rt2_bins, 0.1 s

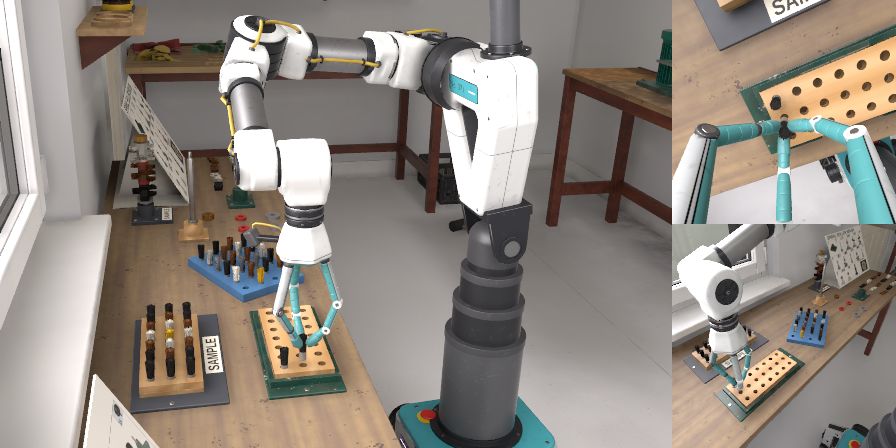R 431 189 75, 0 0 -100, -83 -56 0, 8, tips 0 -11 198, 10 6 199, -9 5 199. Base. Camera 690 1234 700, -26 -89 -37, -96 27 2

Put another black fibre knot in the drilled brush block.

0 128 128 125 128 128 128 255 128 128 128 128 128 128 128 128 128 128 128 128
